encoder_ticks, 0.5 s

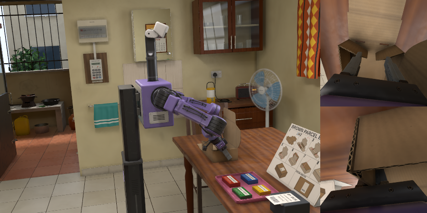R joints 61 31 79 106 -130 -89 119, 472 -72 784, 54 -4 -84, 3 100 -3, 15. L joints 63 42 96 103 -83 -99 -3, 463 141 835, 2 1 -100, 100 -8 2, 61. Torso joints 784. Base. Camera -238 -1903 1476, 16 97 -18, 98 -17 -6
2742,2405,2946,3258,569,1037,3402,15,2765,2524,3138,3219,1104,923,2018,61,784,0,0,2048

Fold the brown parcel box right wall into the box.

2731,2386,2933,3220,552,1049,3402,12,2753,2517,3136,3194,1102,937,1999,61,781,0,0,2049
